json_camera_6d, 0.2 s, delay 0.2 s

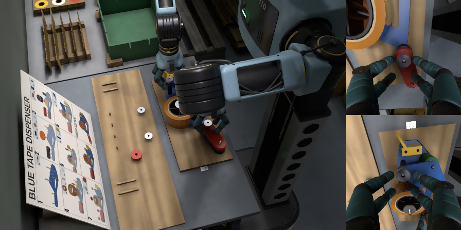R -8 -110 1311, 3 67 74, 98 -15 10, 32, tips 18 -24 131, 19 24 131, -19 23 131, -19 -23 131. L 113 36 1229, 3 67 74, 99 -14 9, 32, tips 19 24 131, 19 -24 131, -19 -23 130, -19 23 131. Base. Camera 1063, -1 -61 -79
{"right": {"position": [-0.008, -0.110, 1.311], "rotation": [-0.175, -0.725, 0.666, 0.984, -0.147, 0.098], "gripper": 0.032, "thumb": [0.018, -0.024, 0.131], "index": [0.019, 0.024, 0.131], "middle": [-0.019, 0.023, 0.131], "ring": [-0.019, -0.023, 0.131]}, "left": {"position": [0.113, 0.036, 1.229], "rotation": [-0.169, -0.729, 0.663, 0.985, -0.144, 0.093], "gripper": 0.032, "thumb": [0.019, 0.024, 0.131], "index": [0.019, -0.024, 0.131], "middle": [-0.019, -0.023, 0.130], "ring": [-0.019, 0.023, 0.131]}, "base": [0.000, 0.000, 0.000]}

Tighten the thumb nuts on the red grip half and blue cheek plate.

{"right": {"position": [0.005, -0.120, 1.318], "rotation": [-0.934, -0.216, 0.283, 0.345, -0.748, 0.567], "gripper": 0.033, "thumb": [0.018, -0.024, 0.132], "index": [0.019, 0.025, 0.131], "middle": [-0.019, 0.023, 0.131], "ring": [-0.019, -0.024, 0.131]}, "left": {"position": [0.126, 0.027, 1.236], "rotation": [-0.930, -0.223, 0.291, 0.354, -0.747, 0.562], "gripper": 0.032, "thumb": [0.019, 0.025, 0.131], "index": [0.019, -0.025, 0.131], "middle": [-0.019, -0.024, 0.130], "ring": [-0.019, 0.023, 0.131]}, "base": [0.000, 0.000, 0.000]}
